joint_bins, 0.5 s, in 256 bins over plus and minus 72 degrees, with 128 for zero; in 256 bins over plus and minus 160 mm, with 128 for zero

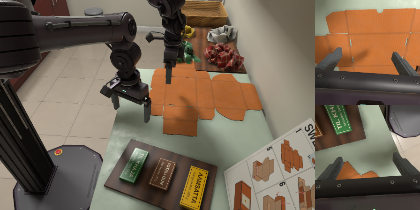R joints 111 32 -118 106 -69 13 102, 460 -134 125, 0 0 -100, -87 49 0, 110. L joints 99 11 -111 59 -78 17 126, 601 97 125, 0 0 -100, 21 98 0, 110. Torso joints 733. Base. Camera 539 -659 641, 1 74 -68, 100 0 1

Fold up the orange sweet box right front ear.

128 129 128 130 128 127 129 255 128 129 129 130 128 127 129 255 128 179 149 137
